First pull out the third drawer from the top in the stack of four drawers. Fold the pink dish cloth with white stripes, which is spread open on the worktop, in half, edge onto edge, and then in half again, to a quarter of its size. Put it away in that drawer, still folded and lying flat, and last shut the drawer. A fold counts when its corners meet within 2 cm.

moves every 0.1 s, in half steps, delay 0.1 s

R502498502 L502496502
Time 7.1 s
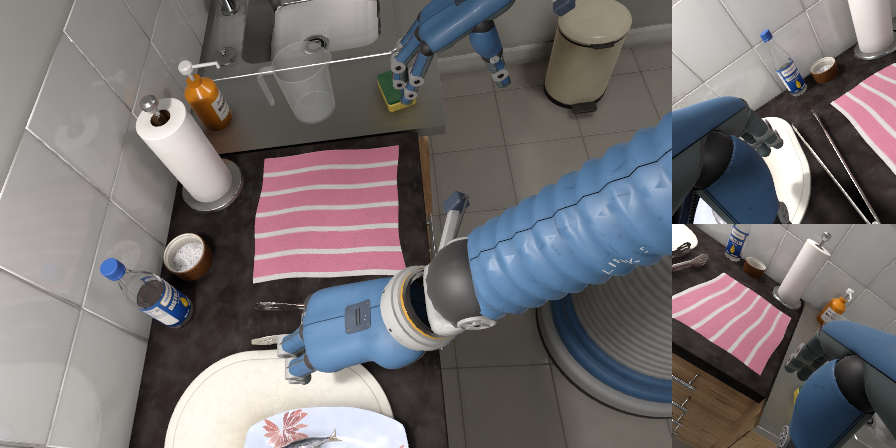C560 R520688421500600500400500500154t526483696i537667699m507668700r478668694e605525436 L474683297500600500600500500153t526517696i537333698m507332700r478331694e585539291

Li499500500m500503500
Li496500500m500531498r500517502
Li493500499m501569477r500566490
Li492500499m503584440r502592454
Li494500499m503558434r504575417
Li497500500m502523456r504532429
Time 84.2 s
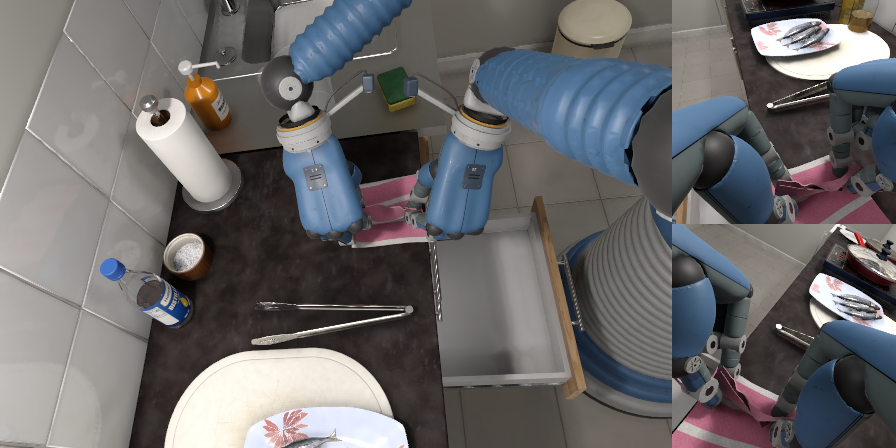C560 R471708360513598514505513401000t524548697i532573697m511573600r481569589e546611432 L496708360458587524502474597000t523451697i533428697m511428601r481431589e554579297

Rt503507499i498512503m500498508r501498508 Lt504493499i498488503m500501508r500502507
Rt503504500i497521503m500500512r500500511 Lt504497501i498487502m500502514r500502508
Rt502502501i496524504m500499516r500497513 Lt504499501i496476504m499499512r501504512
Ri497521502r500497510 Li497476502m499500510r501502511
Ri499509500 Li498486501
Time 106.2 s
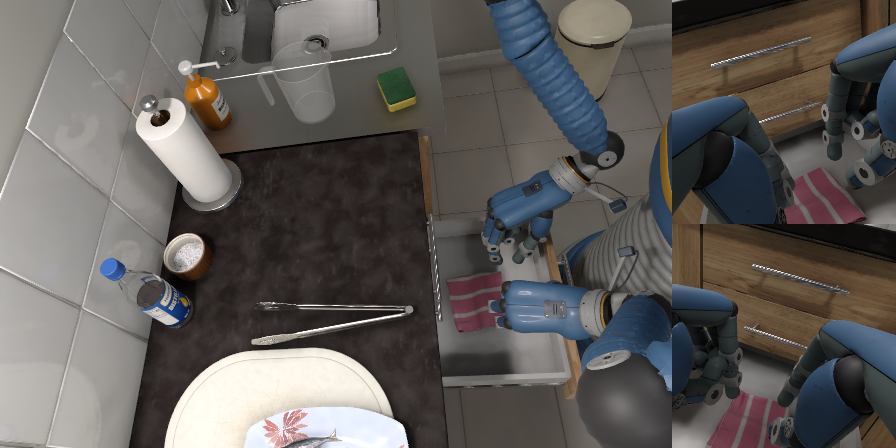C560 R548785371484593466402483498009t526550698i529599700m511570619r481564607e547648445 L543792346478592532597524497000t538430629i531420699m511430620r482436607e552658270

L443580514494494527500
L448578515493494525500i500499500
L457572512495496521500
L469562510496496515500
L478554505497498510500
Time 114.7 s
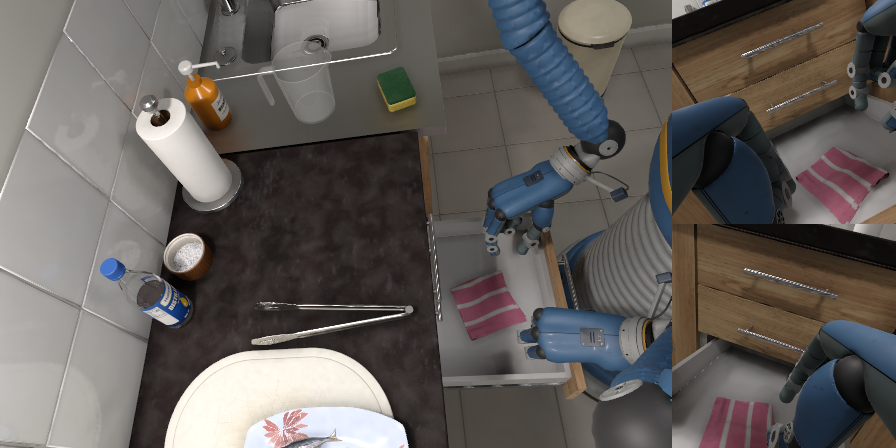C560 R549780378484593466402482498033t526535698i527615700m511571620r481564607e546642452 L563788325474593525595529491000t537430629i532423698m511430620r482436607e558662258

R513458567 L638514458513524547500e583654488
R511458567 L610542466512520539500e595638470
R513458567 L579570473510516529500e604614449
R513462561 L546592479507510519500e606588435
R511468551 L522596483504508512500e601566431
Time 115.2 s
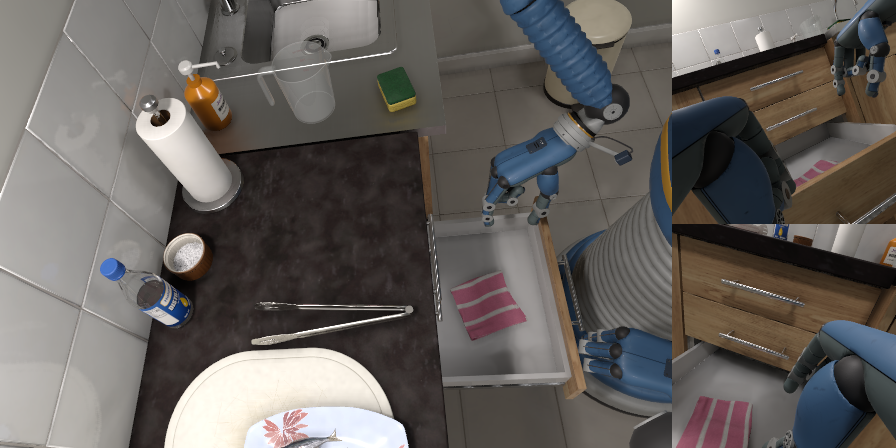C560 R552770393484593466402483498051t526522698i526627700m510571619r481564607e547633463 L586796318452579539579558481000t537430629i532423698m511430620r482436607e579692251

R507480533 L496578486501506506500e575536441
L476552489e537512464
L457526494498500500500
L441512498498496502500
L415508502497490510500
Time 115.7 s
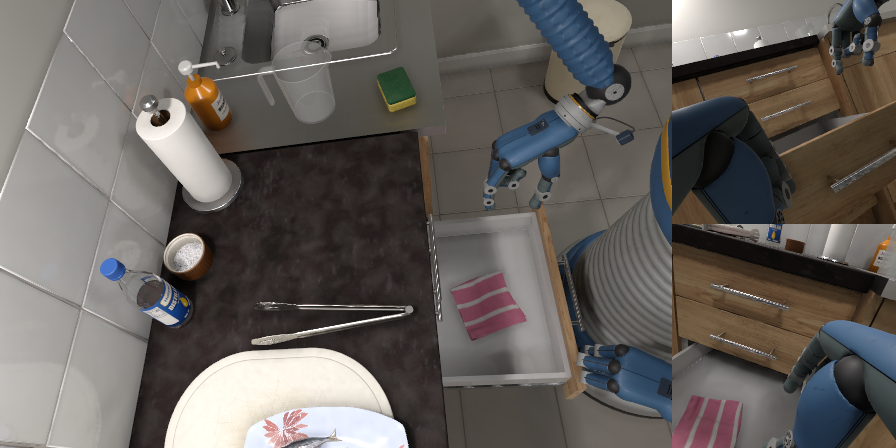C560 R553767398484593466402483498051t526522698i526627700m510571619r481564607e547630466 L583809315448575541575563480000t537430629i532423698m511430620r482436606e589697244

L391508503501484520500
L378508505501482524500
L374506506502480526500
L372504506502478528500
L372502506500476530500i499497501e513538547
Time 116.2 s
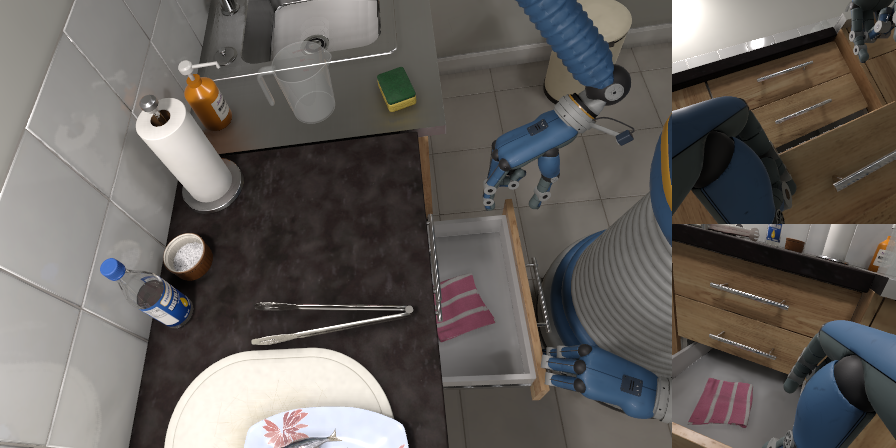C560 R553767398484593466402483498051t526522698i526627700m510571619r481564607e547630466 L557811316432565533566575488000t537430629i532425698m511430620r482436607e589702252

L374502506500476530500e517542552
L374500506500476528500e517542560
L374498506499480522500i499495501e509532561
L373496504498484516500e500520557
L377496503497490508500i499495502e488506544
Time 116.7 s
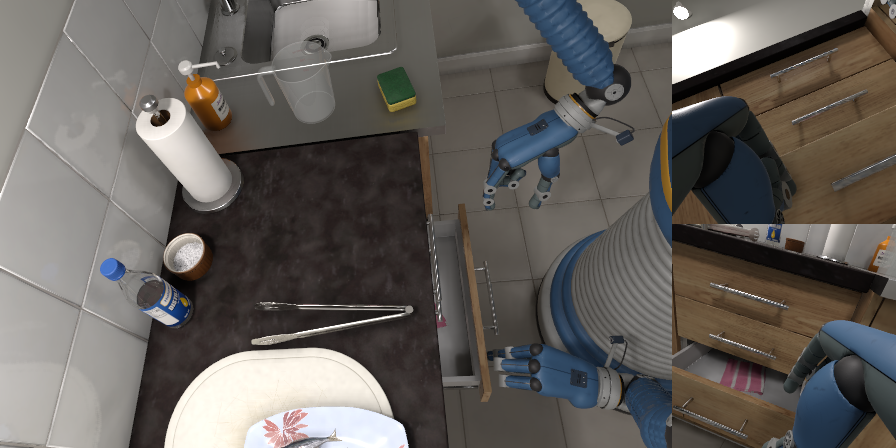C560 R553767398484593466402483498051t526522698i526627700m510571619r481564607e547630466 L528811317415548522549587499000t537431629i532425698m511430620r482436607e592711265

L389496501i499494502
L415496502498496498500
L443496500i499497501
L462496499
L470496500
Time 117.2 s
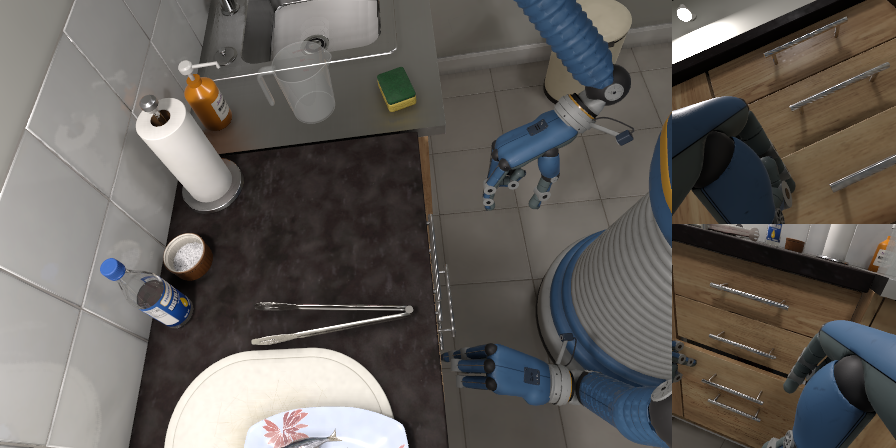C560 R553767398484593466402483498051t526522698i526627700m510571619r481564607e547630466 L506811317413546519546589500000t537430629i531421699m511430620r482436607e589711270

L470496500i500499500
L470498500i500499500
L482498503i500501500
Li500502500
Li500502499
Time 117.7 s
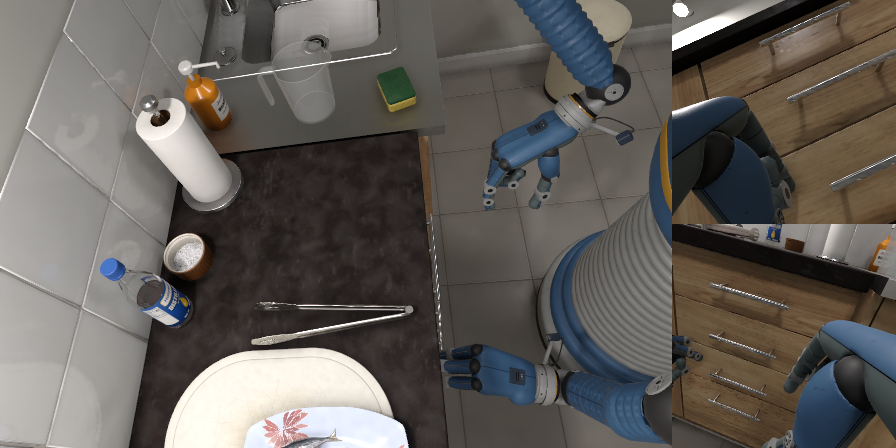C560 R553767398484593466402483498051t526522698i526627700m510571619r481564607e547630466 L500811317413546519547588500000t537430629i531422699m511430620r482436607e588710272

L502496500i500501500
hold
hold
hold
hold
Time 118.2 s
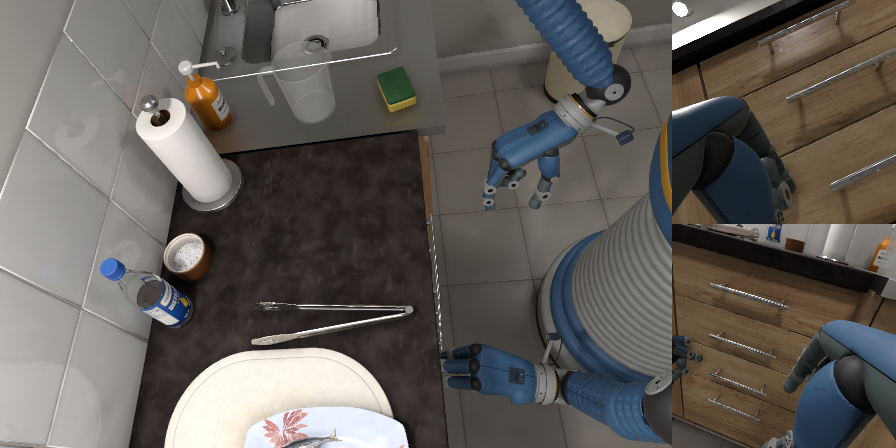C560 R553767398484593466402483498051t526522698i526627700m510571619r481564607e547630466 L500811317413546518547588500000t537430629i532423698m511430620r482436607e588710272

hold
hold
hold
hold
hold
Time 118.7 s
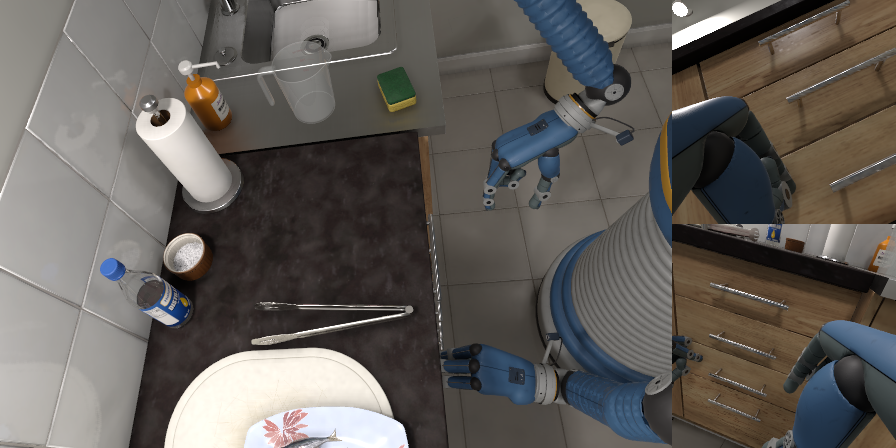C560 R553767398484593466402483498051t526522698i526627700m510571619r481564607e547630466 L500811317413546518547588500000t537430629i532423698m511430620r482436607e588710272

hold
hold
hold
hold
hold
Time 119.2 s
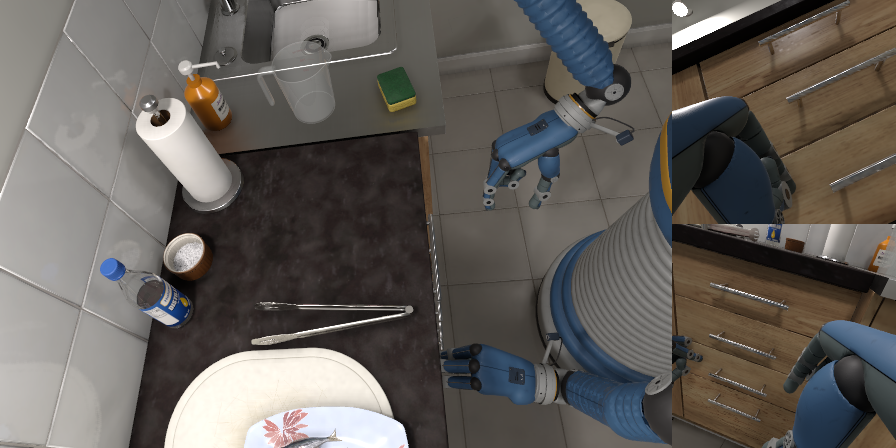C560 R553767398484593466402483498051t526522698i526627700m510571619r481564607e547630466 L500811317413546518547588500000t537430629i532423698m511430620r482436607e588710272

hold
hold
hold
hold
hold
